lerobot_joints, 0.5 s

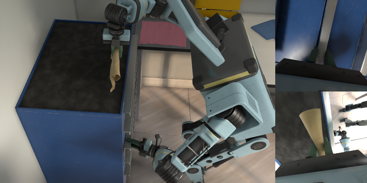R joints 146 9 -87 68 -69 105 -29, 541 -29 1100, 0 0 -100, -100 -1 0, 19. L joints 77 29 -123 88 -65 -81 44, 476 116 623, 94 -33 1, 1 0 -100, 24. Torso joints 343. Base. Camera 405 990 1961, 3 -68 -73, -100 -6 3
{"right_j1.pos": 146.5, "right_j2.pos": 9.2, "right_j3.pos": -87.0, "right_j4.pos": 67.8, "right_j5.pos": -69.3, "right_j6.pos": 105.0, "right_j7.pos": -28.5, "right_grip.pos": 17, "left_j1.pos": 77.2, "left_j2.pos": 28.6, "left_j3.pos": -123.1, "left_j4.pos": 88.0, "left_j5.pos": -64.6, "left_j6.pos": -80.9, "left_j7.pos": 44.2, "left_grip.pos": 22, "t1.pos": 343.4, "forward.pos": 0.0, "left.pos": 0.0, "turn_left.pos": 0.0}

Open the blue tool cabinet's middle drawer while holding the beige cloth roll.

{"right_j1.pos": 146.6, "right_j2.pos": 11.5, "right_j3.pos": -86.5, "right_j4.pos": 73.1, "right_j5.pos": -68.6, "right_j6.pos": 104.2, "right_j7.pos": -25.4, "right_grip.pos": 9, "left_j1.pos": 67.5, "left_j2.pos": 31.7, "left_j3.pos": -123.4, "left_j4.pos": 96.3, "left_j5.pos": -72.8, "left_j6.pos": -88.9, "left_j7.pos": 36.2, "left_grip.pos": 11, "t1.pos": 344.2, "forward.pos": -0.5, "left.pos": 0.1, "turn_left.pos": 0.0}
